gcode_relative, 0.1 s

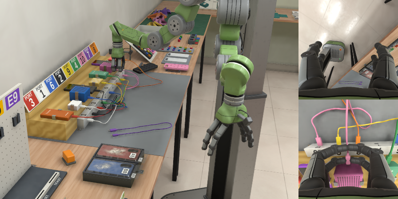R 343 -608 90, -3 3 -100, 48 88 1, 0, tips 18 -6 130, 18 4 130, -18 11 130, -18 -13 130. L 248 578 255, 0 0 -100, 100 10 0, 126, tips 18 74 147, 18 -74 147, -18 -74 147, -18 74 147. Base. Camera 814 1550 893, -27 -87 -41, -96 28 3

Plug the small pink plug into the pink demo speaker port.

T1 G91 G1 X2.4 Y-0.9 Z-0.2
